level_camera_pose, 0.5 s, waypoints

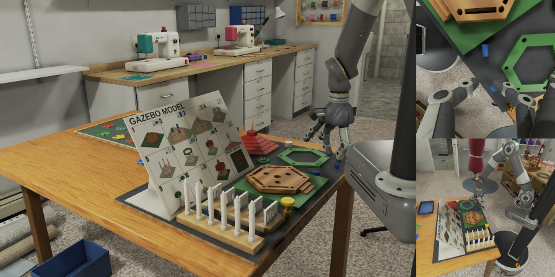R 400 445 1095, 0 100 0, -26 0 96, 28, tips 0 -27 176, 30 125 157, 0 24 178, -30 125 157. Base. Camera 527, -1 33 94, 100 4 0
R600611524500600500474500596028t500500500i500500500m500500500r500500500 B500500500

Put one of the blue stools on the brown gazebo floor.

R606608531500600500491500600029i500500501r500500501
